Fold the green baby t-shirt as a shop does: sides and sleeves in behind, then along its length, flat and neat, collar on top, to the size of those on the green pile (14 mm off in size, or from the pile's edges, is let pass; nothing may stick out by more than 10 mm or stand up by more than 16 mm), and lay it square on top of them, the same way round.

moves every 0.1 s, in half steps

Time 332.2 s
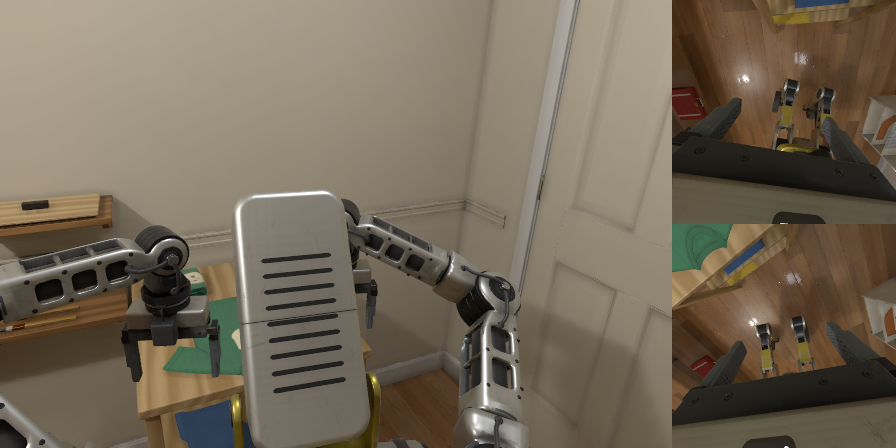C521 R504622433500600500599500512110e568597419 L440621396500600500599500512110e389572347

hold
L496490511504498500500
L489476529511492504500
L482464545516488506500
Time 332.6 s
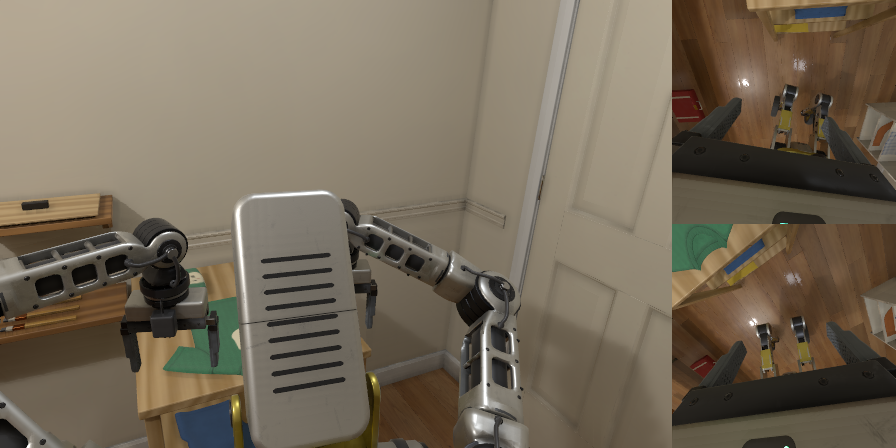C521 R504622433500600500599500512110e568597419 L439619399499600504599501515110e389571346

L477456558520486507500
L474450566523484508500
L471444569526482509500
L472442571528482510500e512494519
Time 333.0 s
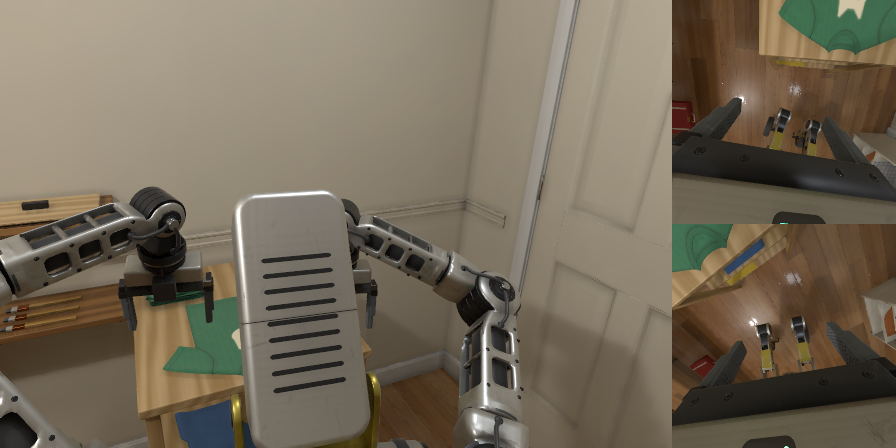C521 R504622433500600500599500512110e568597419 L433606415491597522596502529110e393567347

L470440572528482510500e510496524
L471444569526482509500e513494525
L473446564526484509500e513494525
L476452556523486508500e510498524
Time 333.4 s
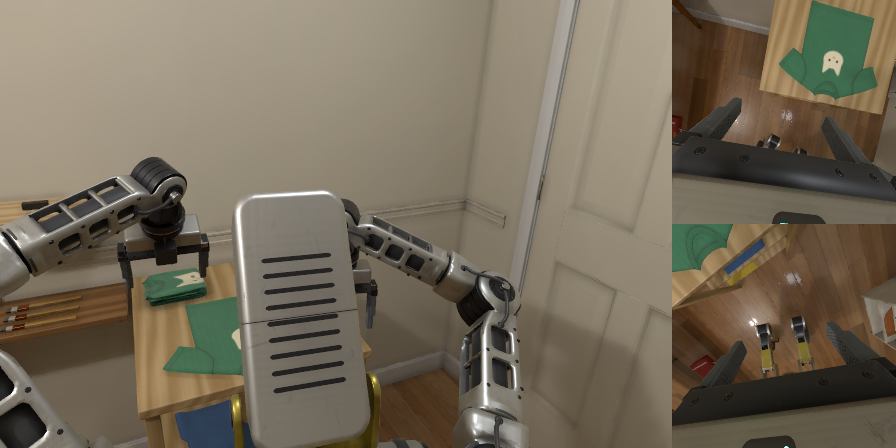C521 R504622433500600500599500512110e568597419 L427594430481590539591501541110e396566353

L479460548520488507500e507502525
L487474532513492505500e503502518
L495490513
L499498503
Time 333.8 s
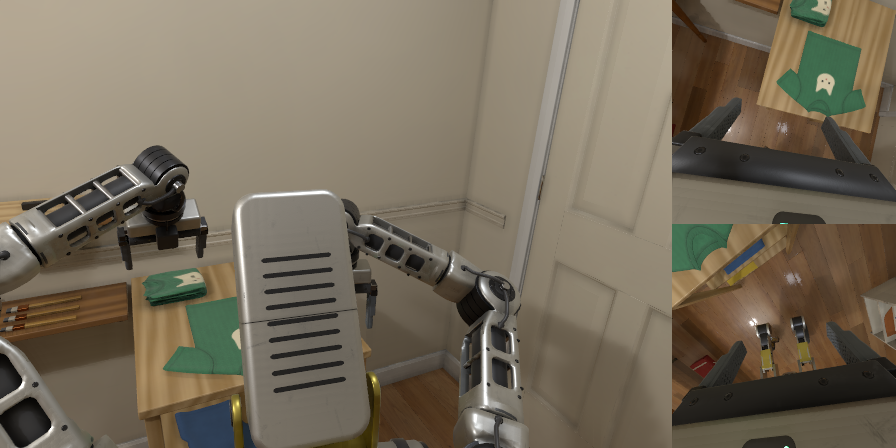C521 R504622433500600500599500512110e568597419 L425589436477587544589500546110e397566357

hold
hold
R500496500 L500496500
R500488500e500490500 L500488500e500490500
R500478500e500478500 L502478499e497478499
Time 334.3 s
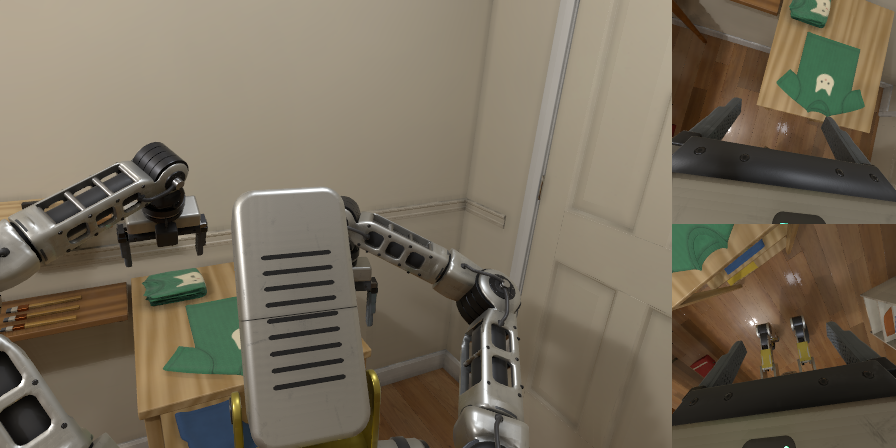C521 R504620434500600500599500512110e568596419 L425587436477587544589500546110e398565357

R500468500e500466500 L500468500e497466499
R500460500e500460500 L500460500e499460498
R500452500e497454499 L500452500e502456499
R500448500e497454499 L500448500e504456498
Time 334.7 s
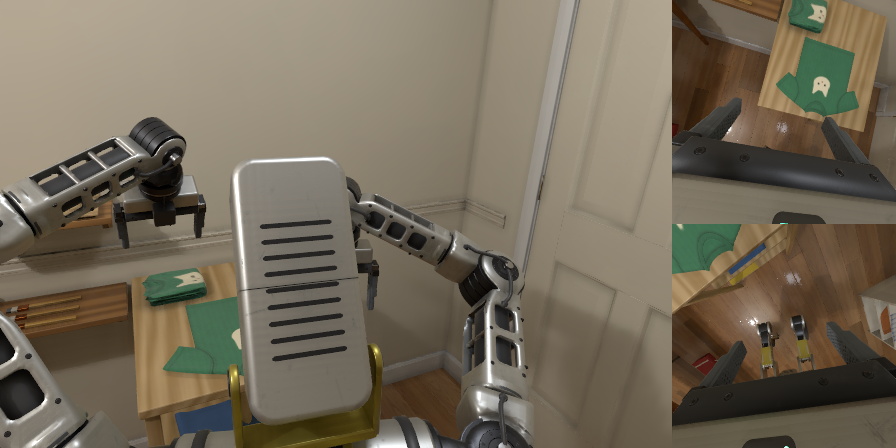C521 R504610434500600500599500512110e568587419 L425577436477587544589500546110e398557357

R500454500e497456499 L500454500e502458499
R500460500e500460500 L500460500e500460500
R500460500e500460500 L500462500e498460501
R500458500e500458500 L500460500e500460500
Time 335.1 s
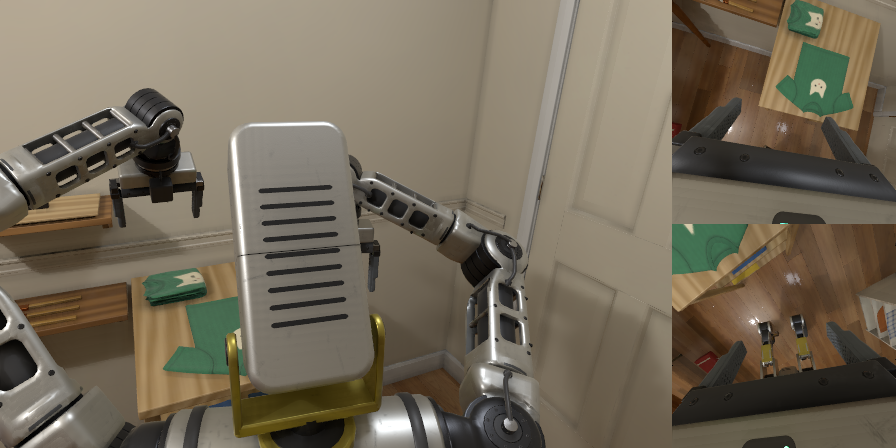C521 R504600434500600500599500512110e568578419 L425568436477587544589500546110e398548357

R500462500e500460500 L500462500e499460498
R500462500e500460500 L500460500e500460500
R500460500e500460500 L500458500e500460500
R500460500e500460500 L500460500e498460501
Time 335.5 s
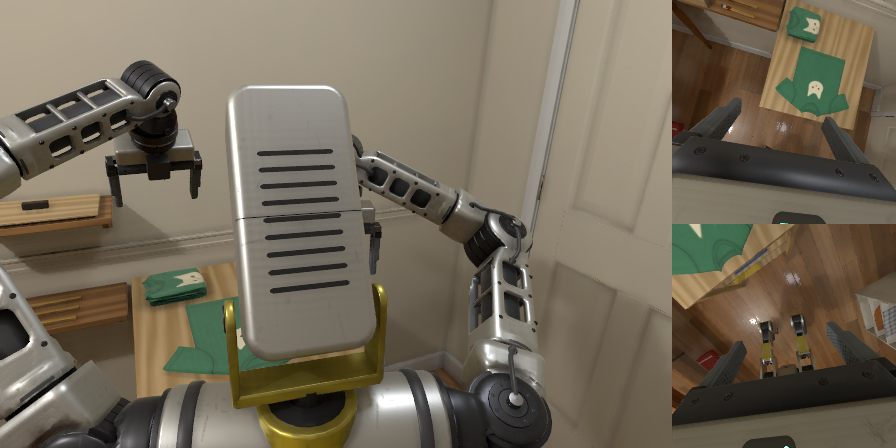C521 R504592433500600500599500512110e568569419 L425559436477587544589500546110e398539357

R500458500e500458500 L500458500e500458500
R500458500e500458500 L500460500e499458498
R500458500e500458500 L500458500e500458500
R500460500e500458500 L500458500e500460500
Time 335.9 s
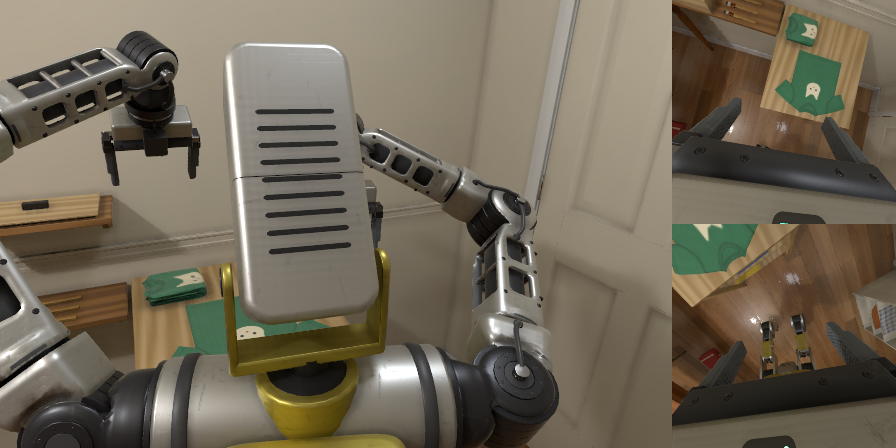C521 R504582433500600500599500512110e568560419 L425550436477587544589500546110e398529357

R500462500e500460500 L500462500e500460500
R500460500e500460500 L500462500e499460498
R500462500e500462500 L500462500e497460499
R500468500e501464502 L500466500e496462500
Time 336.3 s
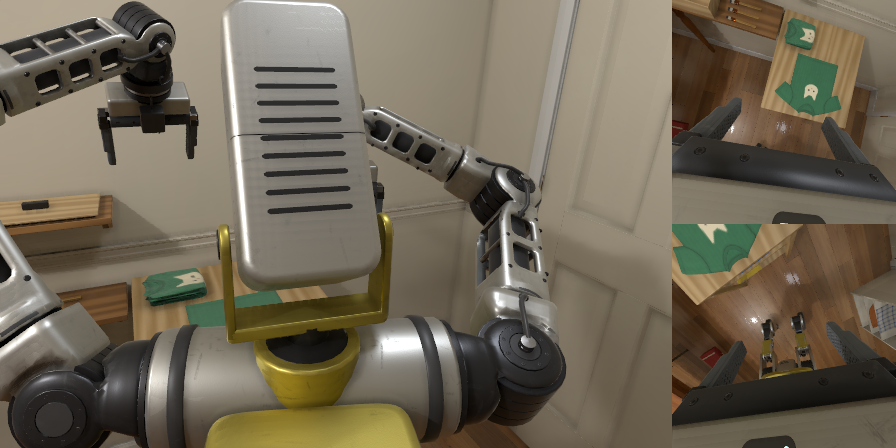C521 R504574433500600500599500512110e568551419 L425541436477587544589500546110e398521357

R500478500e503472501 L500478500e496470500
R500488500e503484501 L500490500e497484499
hold
L500498500
hold
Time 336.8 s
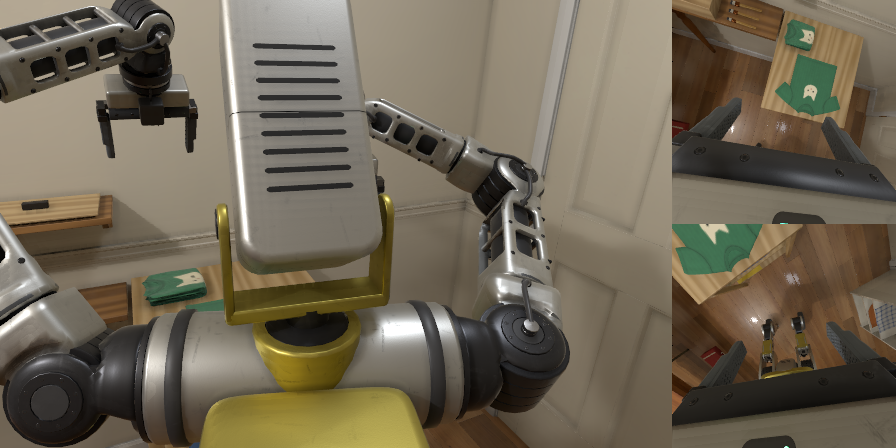C521 R504572434500600500599500512110e568547419 L425539436477587544589500546110e397516357

hold
hold
R498500501
R495502498499502503500
R489506496496504506500
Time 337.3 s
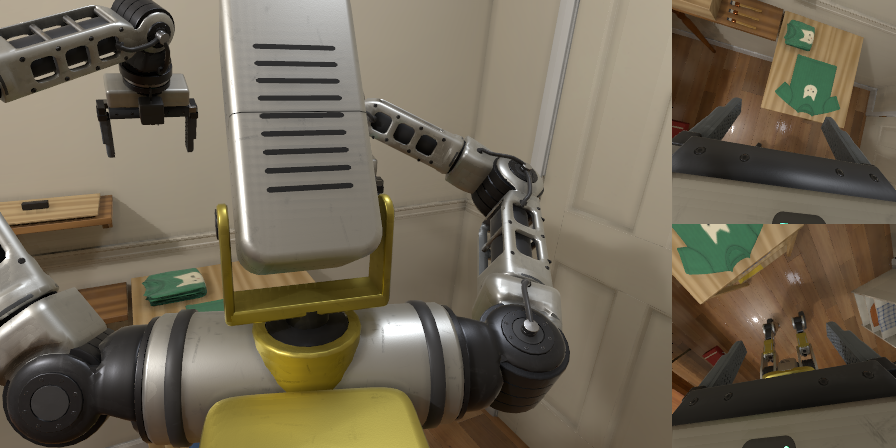C521 R503572433499600499599501511110e568547419 L425539436477587544589500546110e397516357

R483510492493508509500
R476514489493512514500
R468516486490516517500
R462516482485518520500
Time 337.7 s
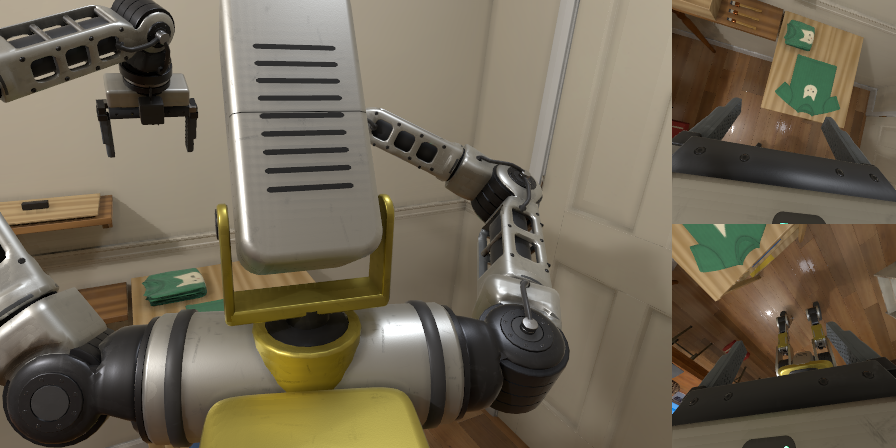C521 R497575430487599493599513501110e569550421 L425539436477587544589500546110e397516357

R457516477480522524500
R451516473476526526500
R447512468471530528500
R442506462464534528500
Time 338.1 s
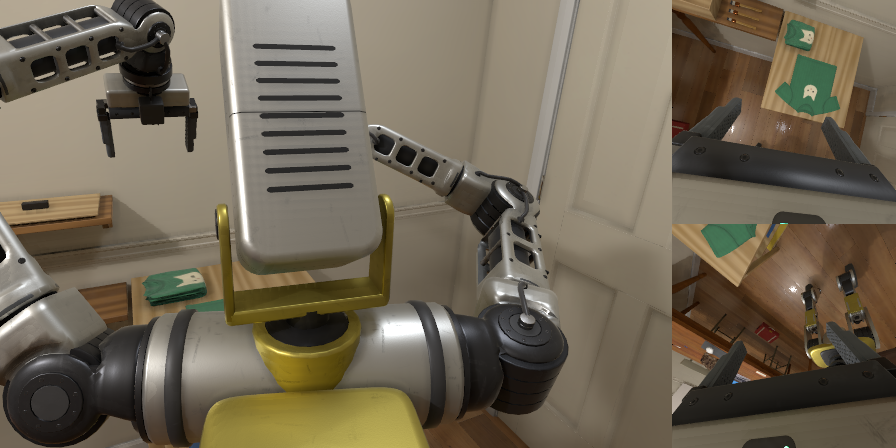C521 R486578424465591479592530476110e570557422 L425539436477587544589500546110e397516357

R441500460458536529500e511534504
R441492458452538530500
R443482459443542529500
R444472461433544527500
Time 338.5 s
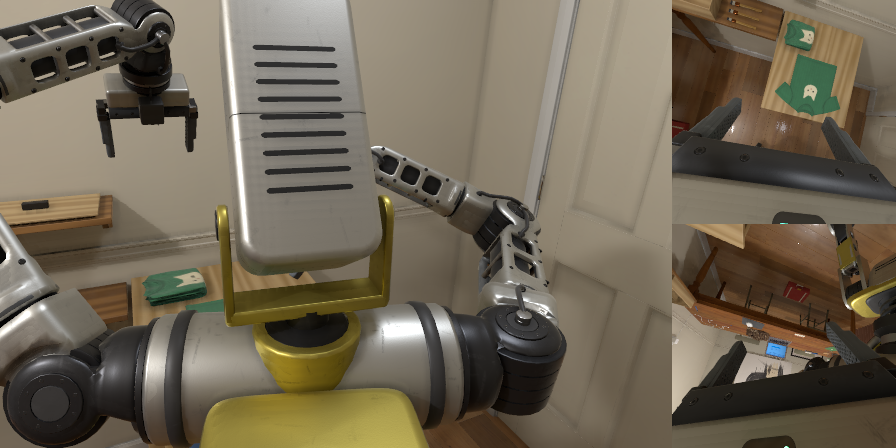C521 R473576415438569463572531437110e572566423 L425539436477587544589500546110e397517357

R448464466425544524500
R453454472416544523500
R462446482408542520500
R470440496401538519500e510562493
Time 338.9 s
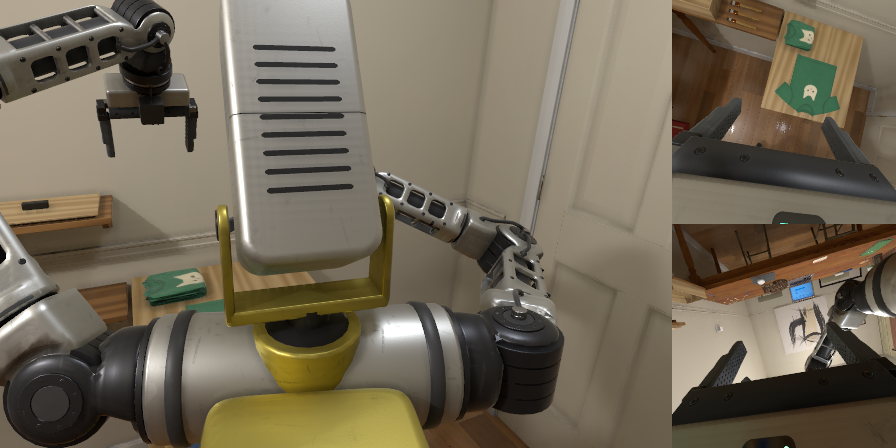C521 R463565410415528455544488411110e575576423 L425539436477587544589500546110e397517357

R478438510394536517500e513564490
R489438524387532516500e518560486
R500444539383526516500e519556483
R511452556379522517500e517558479
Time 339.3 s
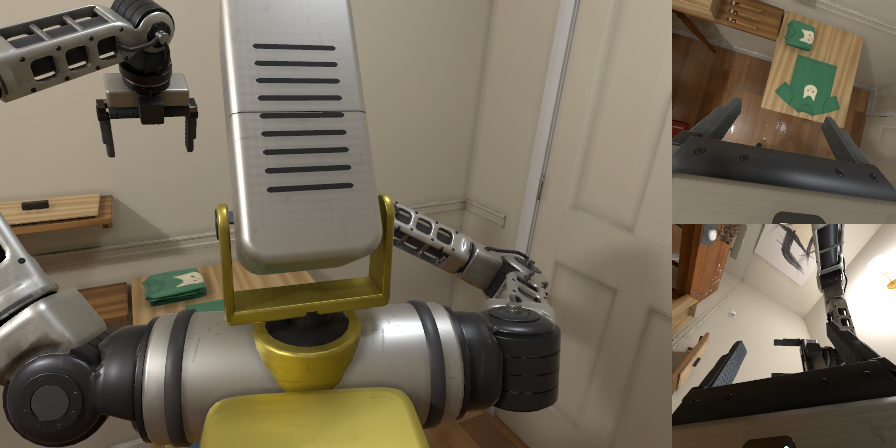C521 R461554415406487469531431435110e578589420 L425539436477587544589500546110e397516357

R519464570375518519500e514562477
R529480581372514522500e515558474
R540498592371512525500
R547518599371510530500e519552468
